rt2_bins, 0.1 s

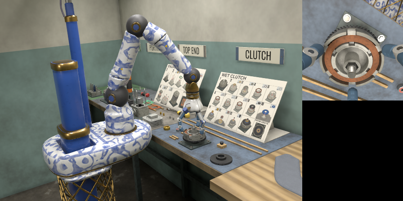R 340 -214 78, -1 0 -100, 0 100 0, 94, tips 0 -55 147, 48 28 147, -47 27 146. Base. Camera -453 -1221 580, 48 84 -27, 86 -51 -8

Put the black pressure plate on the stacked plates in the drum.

0 127 124 134 128 128 127 122 128 130 128 125 126 128 132 126 128 128 128 128
